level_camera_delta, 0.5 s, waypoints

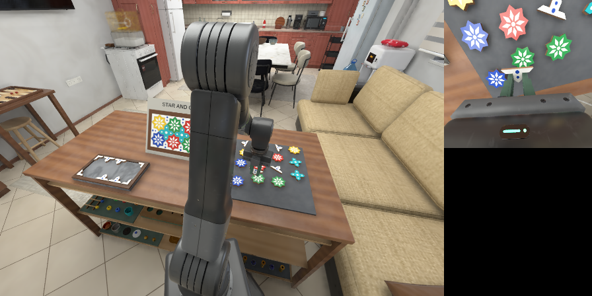R 143 555 499, 0 100 -1, 91 -1 -42, 18. Base. Camera 633, 0 64 77, 100 0 0

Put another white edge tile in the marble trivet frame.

R306500532500492500491 B500500500
